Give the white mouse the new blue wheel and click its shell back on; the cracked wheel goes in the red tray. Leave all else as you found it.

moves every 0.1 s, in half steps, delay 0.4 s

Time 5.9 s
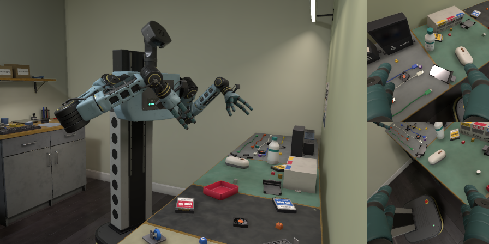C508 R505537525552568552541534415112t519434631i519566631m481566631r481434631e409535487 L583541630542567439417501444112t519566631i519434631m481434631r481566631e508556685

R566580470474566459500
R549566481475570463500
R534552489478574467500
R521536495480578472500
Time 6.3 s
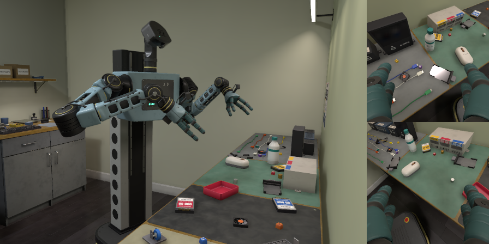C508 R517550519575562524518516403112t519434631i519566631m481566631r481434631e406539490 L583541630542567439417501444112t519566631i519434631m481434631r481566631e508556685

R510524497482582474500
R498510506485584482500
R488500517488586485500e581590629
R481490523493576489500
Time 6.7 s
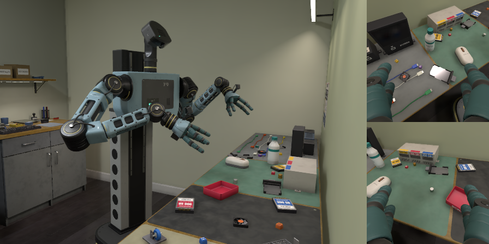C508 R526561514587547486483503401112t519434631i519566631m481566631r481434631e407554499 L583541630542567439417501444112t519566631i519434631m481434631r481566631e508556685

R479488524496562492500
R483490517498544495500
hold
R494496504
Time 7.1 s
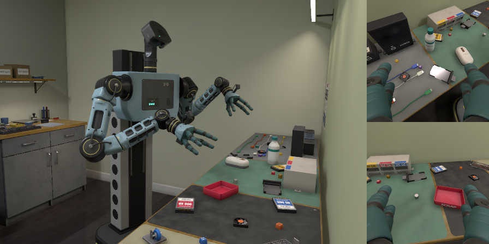C508 R526563515573536442439499421112t519434631i519566631m481566631r481434631e420574522 L583541630542567439417501444112t519566631i519434631m481434631r481566631e508556685

hold
hold
hold
hold
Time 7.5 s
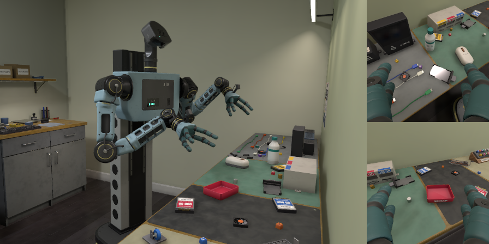C508 R524562517562534429425500434112t519434631i519566631m481566631r481434631e426577530 L583541630542567439417501444112t519566631i519434631m481434631r481566631e508556685

hold
hold
R496500499
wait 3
B500501502
B498505511
B494513527
B489521544
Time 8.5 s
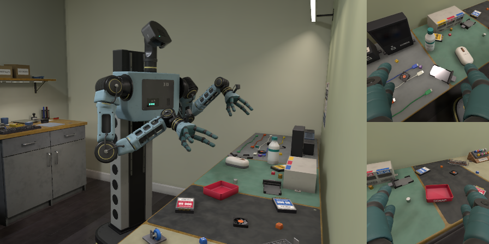C508 R523562517562534429425500434112t519434631i519566631m481566631r481434631e426577530 L583541630542567439417501444112t519566631i519434631m481434631r481566631e508556685

R500496506 B485527557
B483530564
B483531566
L496498499 B485529563
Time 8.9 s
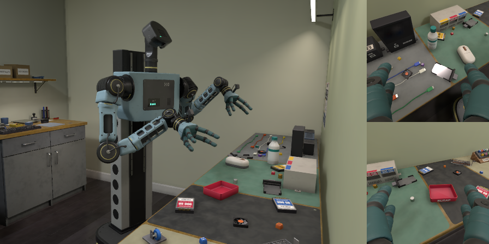C508 R527562521564534431427500432112t519434631i519566631m481566631r481434631e429577531 L583541636544567441419501441112t519566631i519434631m481434631r481566631e506556689

B487525554
B490518539
B495510522
hold
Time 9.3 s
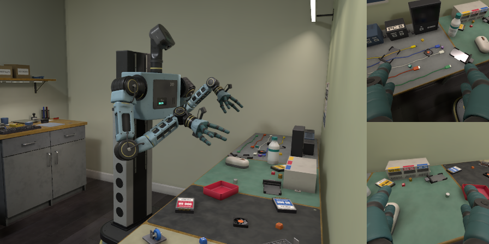C508 R545562550576534444440500420112t519434631i519566631m481566631r481434631e446577542 L579542673554567449431501428112t519566631i519434631m481434631r481566631e494556710

hold
hold
hold
hold
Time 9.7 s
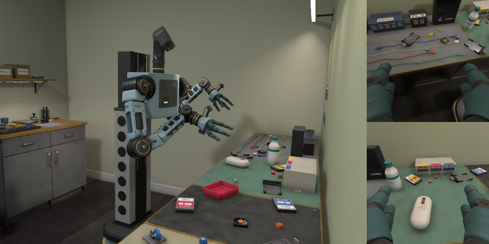C508 R553561570582534453451499413112t519434631i519566631m481566631r481434631e457577550 L572541698560567456440501420112t519566631i519434631m481434631r481566631e483556723

hold
hold
R499502497t500506500i500494500m500494500r500506500 L512512479494506506500t500494500i500506500m500506500r500494500
R496504499503498499500t500512500i500488500m500488500r500512500 L524528458485512514500t500488500i500512500m500512500r500488500
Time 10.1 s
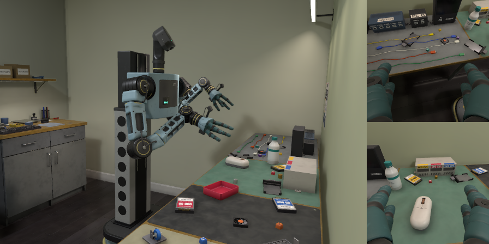C508 R553562569582534454451500413112t519434631i519566631m481566631r481434631e457577550 L572541697560567456440501420112t519566631i519434631m481434631r481566631e483556723

R496508499504496495500t500512500i500488500m500488500r500512500 L536544424478516520500t500488500i500512500m500512500r500488500
R496512499506496494500t500509500i500490500m500490500r500510500 L542554396474518525500t500490500i500511500m500511500r500489500
R494518498505496491500t500506500i500491501m500491501r500509501 L537554373475520527500t500494501i500510502m500510502r500490502
R494522500504498489500t500503500i500497500m500497500r500503500 L531550360479520529500t500497500i500503500m500503500r500497500
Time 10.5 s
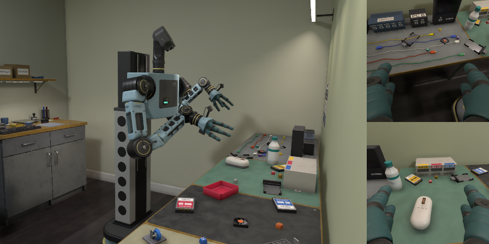C508 R553562570582534454451500413112t519436631i519565631m481565631r481435631e457577550 L572542696559567455440500420112t519564631i519435631m481435631r481565631e483556723

R491526507500500487500t500507501i500490501m500490501r500510501 L525544354483518530500t500493500i500510500m500510500r500490500
R488528517497504486500t500516500i500477499m500477499r500523499 L522538351487516529500t500485500i500522499m500522499r500478499
R486524527493508491500t500503500i500497500m500497500r500503500 L519530347492518533500t500498500i500503500m500503500r500497500
R489520530491512495500t500493499i500509499m500509499r500491499 L514524348496518535500t500507499i500491499m500491499r500509499e646424520
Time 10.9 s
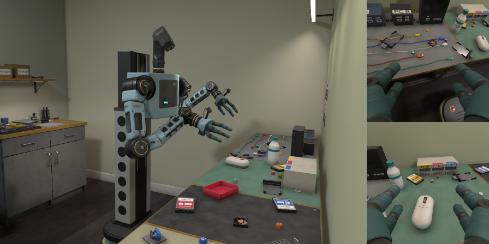C508 R553563570584533456453503412086t519449631i519551632m481551632r481449632e454577548 L579550682546567442434482427085t519551632i519449632m481449632r481551632e491555727

R494514530494514500500 L508514360499514532500e644406513
R498510525495514502500 L501508377503512529500
R499506521499512504500 L494502392503508527500t500502500e621380494
R500504517501510504500 L494500411505506523500e602414477
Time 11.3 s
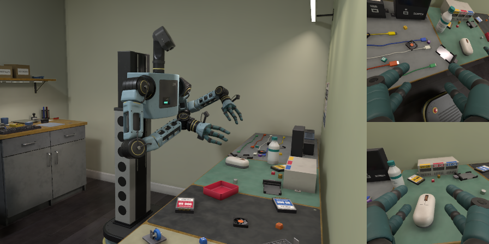C508 R552567572585526454452506413060t519460632i519536632m481536632r481464632e451577549 L583556658528568432431465436060t519540632i519464632m481464632r481536632e507550731

R502502513500508506500 L495498426506502519500e580482454
R503500510502508507500 L496496433507502517500
R501500509502508507500 L493496430509502516500
R504502508504506508500 L490498416513504517500
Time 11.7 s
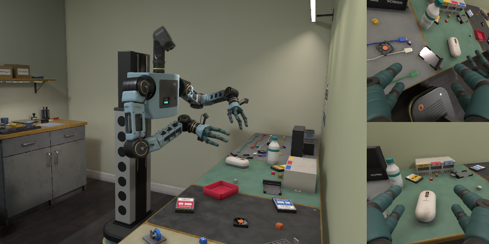C508 R551570576581525447445502416083t519450631i519549632m481549632r481451632e453579555 L583559636510572431433453442083t519550631i519451631m481451631r481549631e531533732

R504506506506506508500 L485500386521504518500
R507514505506506508500 L483504362532506518500
R506524502 L481508345540506514500
R502532501502504505500 L479512339545506510500e580488295
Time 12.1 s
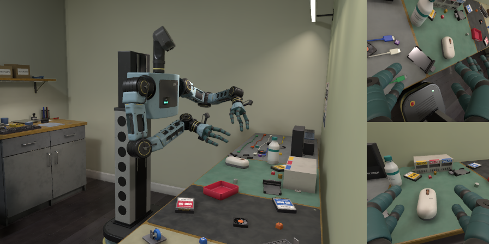C508 R552570578578528444441501419083t519450631i519550631m481550631r481450631e456579560 L583559625501575434438449441084t519550631i519450631m481450631r481550631e542534724

R498536499 L474516340550504503500e560466292
R498534499502500501500 L474522342553502494500
R498530499 L471530345554502485500
R498526499e497500490 L468540353554502479500
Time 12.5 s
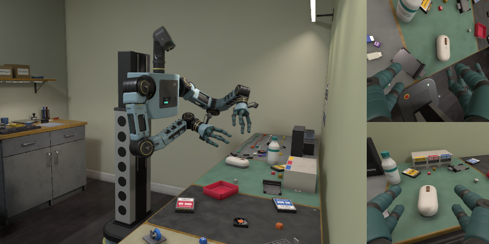C508 R553572579574533442438500421083t519450631i519550631m481550631r481450631e457579564 L581560606490583445442451436084t519550631i519450631m481450631r481550631e556543700

R498522499 L466556371555502477500
R497518501 L467566401546500478500
R497512501 L478572443531500484500
L488564474
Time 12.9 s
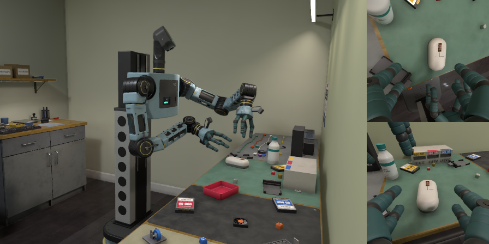C508 R553578579573534441438500422084t519450631i519550631m481550631r481450631e456579564 L578564581488595471440470426084t519550631i519450631m481450631r481550631e564537666

R499504502 L496544494
hold
hold
hold
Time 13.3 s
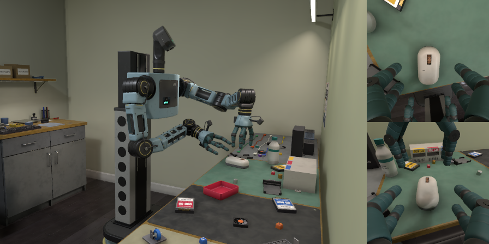C508 R553581579574534442438500422084t519450631i519550631m481550631r481450631e456580563 L573575563499600500438499422084t519550631i519450631m481450631r481550631e556530637

hold
hold
hold
R499498502
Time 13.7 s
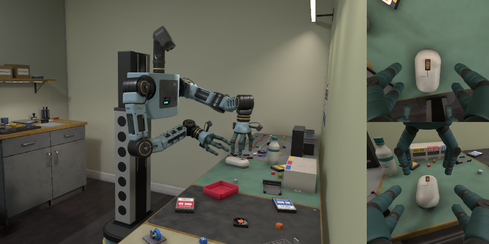C508 R553582579574534442438500422084t519450631i519550631m481550631r481450631e456580563 L573579563500600501438501422084t519550631i519450631m481450631r481550631e555531637

L497498501
R499498504
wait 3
R510512491t500505500i500496500m500496500r500504500 L499518502t500495500i500505500m500505500r500495500
R522526480 L499538502
R537544467t500505500 L499558504t500495500i500505500m500505500r500495500
R546554461i500496500m500496500r500504500 L499564502498500499500t500497500i500505500m500505500r500495500
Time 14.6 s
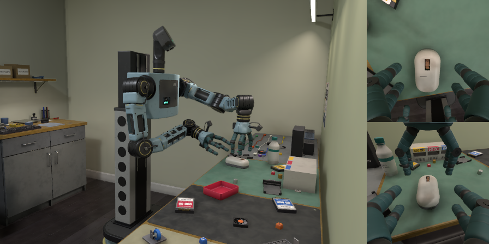C508 R553582579574534442438500422084t519450631i519550631m481550631r481450631e456580563 L573579563500600501438500422084t519550631i519450631m481450631r481550631e555531637

R545550463500500500500t500505500i500493500m500493500r500507500 L499560502t500491500i500513500m500513500r500487500
R535538472t500501500i500498500m500498500r500502500 L499546502t500497500i500505500m500505500r500495500
R521520482t500505500i500493500m500493500r500507500 L497528501t500501500i500498500m500498500r500502500
Rt500498500i500501500m500501500r500499500 L497514501t500504500i500494500m500494500r500506500
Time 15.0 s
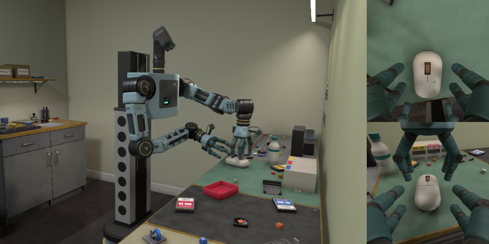C508 R557586576574534442438500422075t519455631i519546631m481546631r481454631e457579562 L573585563500600501438500422074t519545631i519455631m481455631r481545631e554533637

Rt500498500
Rt500506500i500495500m500495500r500505500 Lt500495500i500505500m500505500r500495500
Rt500512500i500489500m500489500r500511500 Lt500495500i500505500m500505500r500495500
Rt500512500 Lt500495500
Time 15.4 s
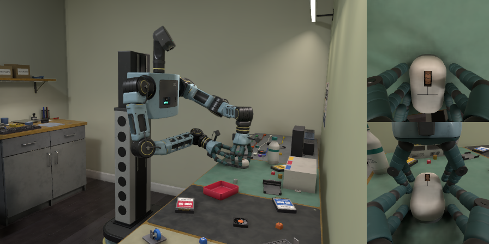C508 R563592571574534441438500422065t519459631i519541631m481541631r481459631e459579560 L573593563500600500438500422066t519542631i519460631m481460631r481540631e553537637

Rt500502499i500497499m500497499r500504499 Lt500495500i500505500m500505500r500495500
Rt500506498i500488497m500486497r500515497 Lt500495500i500505500m500505500r500495500
Rt500514496i500476493m500472493r500528493 Lt500495500i500505500m500505500r500499500
Rt500519495i500469490m500465489r500535489 L499498502t500499500i500505500m500500499
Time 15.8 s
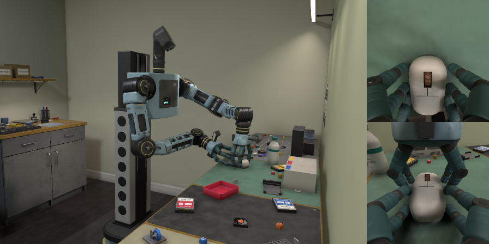C508 R563592571574534442438500422053t519466631i519535632m481536632r481464632e459579560 L573593563500600500438500422061t519539631i519461631m481461631r481539631e553537637

Rt500511497i500481494m500468491r500532491 Lt500495499i500508499m500508499r500491499
Rt500490504i500516505m500494500r500506500 Lt500485497i500522495m500524495r500475495
Rm500493500r500507500 Lt500476493i500535488m500537489r500462488
Rm500491500r500509500 Lt500475492i500538486m500539486r500461486
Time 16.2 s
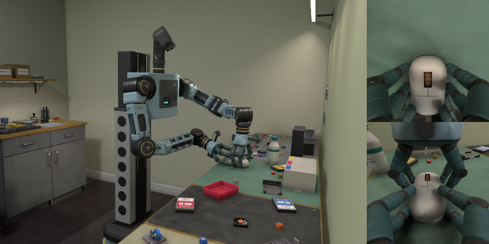C508 R563592571574534442438500422024t519478628i519518628m481534631r481466631e459579560 L573593563500600500438500422053t519535631i519465631m481464631r481537631e553537637

Rm500490499r500511499 Lt500476493
R500500500m500489499r500512499
Rm500488498r500513498 L499494502503500503500
Rm500487498r500515498 L500490500504500506500
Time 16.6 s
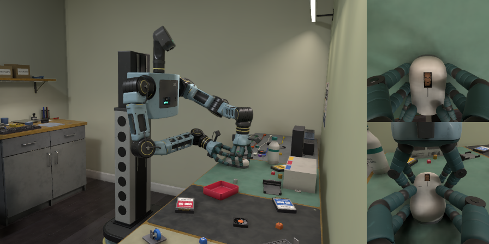C508 R563592571574534442438500422034t519473631i519523630m481535632r481464632e459579560 L573593563500600500438500422049t519532630i519467631m481465631r481535631e553537637

Rm500486498r500516498 L500486500507500509500
Rm500485498r500517498 L500484500507500511500
Rm500484498r500518497 L500482500509500512500
Rm500483497r500519497 L497482501509500512500
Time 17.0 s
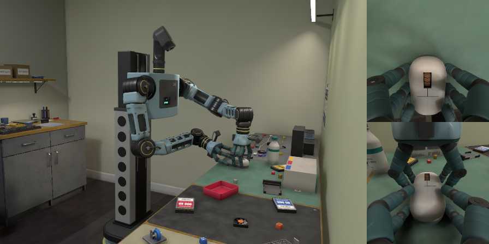C508 R563592571574534442438500422041t519472631i519528631m481534632r481465632e459579560 L573593563499600501438500422049t519532630i519467631m481465631r481535631e553537637

Rt500502499i500498500m500490498r500510498
Rt500505499i500493499r500509498 L497490501
Rt500509498i500488497m500486497r500513497
Rt499510498i500485497m500484497r500516497
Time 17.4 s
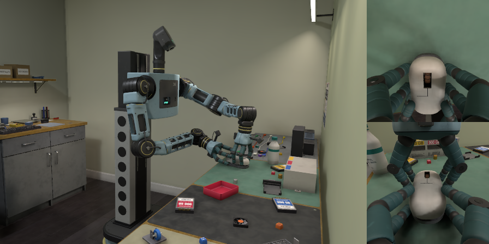C508 R563592571574534442438500422041t519471631i519529631m481535632r481465632e459579560 L573591563494600504438500422049t519532630i519467631m481465631r481535631e551534633

Rt499509498i500486497
Ri500487497m500486497r500515497
Rt500504499i500493499m500493499r500507499
Rt501500500i500501500m500500501r500499500
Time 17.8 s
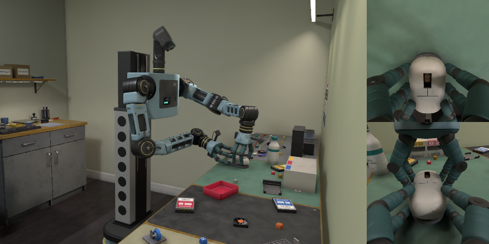C508 R563592571574534441438500422039t519473631i519528631m481535631r481465631e459579560 L573591563492600506438500422049t519532630i519467631m481465631r481535631e550533631

Rt500498500i500502500m500502500r500498500
Rt500496500i500504500m500504500r500496500
Rt499487500i500512500m500510499r500490500
Rt499483500i500516500r500490500
Rt499484500i500515500m500504500r500496500
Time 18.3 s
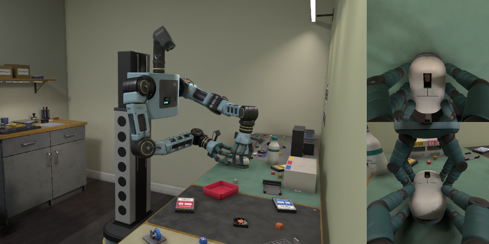C508 R563592571574534441438500422041t520472631i519529631m481536632r481464631e459579560 L573591563492600506438500422049t519532630i519467631m481465631r481535631e550533631

Rt499495500i500506500r500501500
Rt500501500i500501500m500499500 L499490504498500499500
Rt500504500i500498500m500499500 L499472504496500494500
Ri500498500 L500450511490500488500e536498541
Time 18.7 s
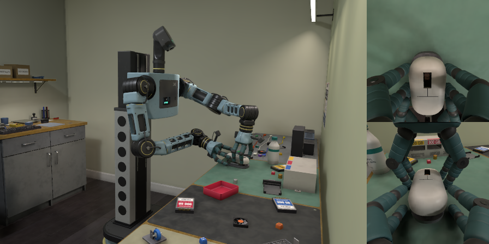C508 R563592571574534442438500422068t519457631i519541631m481544631r481455631e459579560 L573590563492599506438500422049t519532630i519467631m481465631r481535631e550532631

Rt500501500i500498500 L503428520483502481500
L509424541476504477500
L518432568473506473500
R497496503e506498496 L523446585470508470500
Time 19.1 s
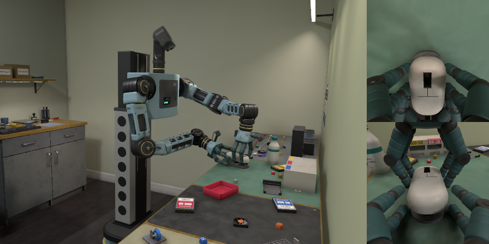C508 R563592571574534442438500422072t519456631i519545631m481544631r481457631e459579560 L573588563493600505438500422049t519532630i519467631m481465631r481535631e551532632

R494490504 L525458590470510470500
R491480507t500512500i500488500m500488500r500511500 L523466583468510470500
R488470509 L520472575468510470500
R489460507501500503500t500512500i500488500m500488500r500511500 L518476568468510470500
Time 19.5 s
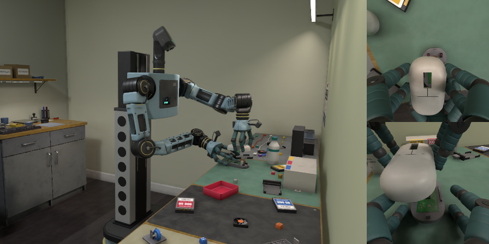C508 R563592571574534442438500422070t519457631i519543631m481544631r481457631e459579560 L576576571509599490436498424049t519532630i519467631m481465631r481535631e561534651

R494450504504500506500t500503500i500493500m500492500r500508500 L516478561470510470500e499504616
R503448497509500512500t500507499i500490498m500490498r500511498 L515480554470510470500
R512450490512500515500t500516496i500477493m500477493r500523493 L512482549470510470500
R524458481515500518500t500502500i500497500m500497500r500503500 L511484546468510470500
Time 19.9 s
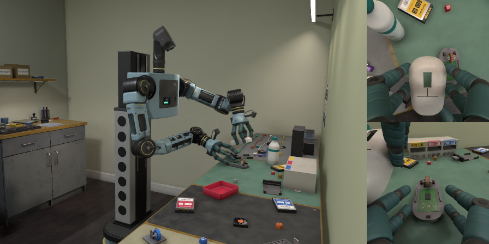C508 R562589572574534442438500422051t519467631i519534631m481534631r481465632e459579560 L580571582522594474432497427049t519532630i519467631m481465631r481534631e564537668

R530468475517500519500t500508499i500487497m500487497r500513497e542490507 L511484546469510468500
R531476473515500518500t500495502i500508503m500508503r500492503 L511484546469510468500
R528480474514500515500r500493502 L512484545468510470500
R525484479512500513500 L509486539472510473500
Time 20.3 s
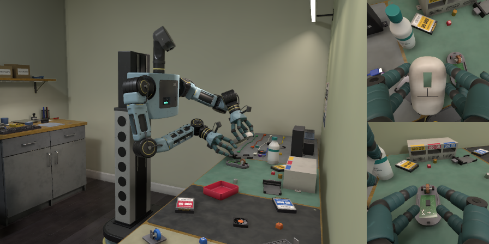C508 R562582571571542444438500422022t519479629i519518628m481518628r481482628e461579561 L583568590536583458427497432049t519532630i519467631m481465631r481534631e563538686

R519488483509500510500 L507488532476508477500
R510492489506500506500 L505492523485506484500
R505496493 L502494513491504490500
hold
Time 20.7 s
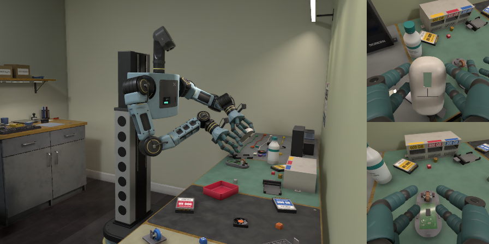C508 R567578568567553447438500422031t519476631i519522631m481522631r481478631e468577563 L585565597546567442423498436049t519532630i519467631m481465631r481534631e558537703

L497498501
hold
hold
hold
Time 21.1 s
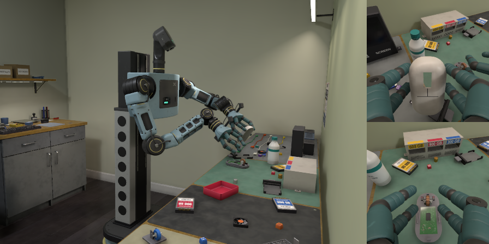C508 R570577566564557449438500422034t519475631i519525631m481525631r481475631e471576563 L586564601550558435421499439049t519532630i519467631m481465631r481534631e553535712

hold
hold
R497498497 L497498497
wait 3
R498500499
hold
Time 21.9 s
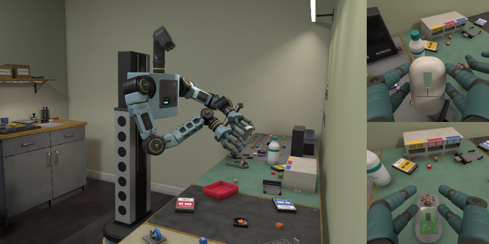C508 R570577566564557449438500422034t519475631i519525631m481525631r481475631e471576563 L586564601550557435421499439049t519532630i519467631m481465631r481534631e553535713

R499502497t500505500i500495500m500495500r500505500
R506508494
R515518486t500505500i500495500m500495500r500505500
R526528480500498500500t500505500i500495500m500495500r500505500
R530536475t500502499i500498499m500497499r500503499
R527536478t500505499i500492498m500492498r500508498 Lt499477495i501538486m501539486r501462487
R519530483500498500500t500501500i500498500m500498500r500502500
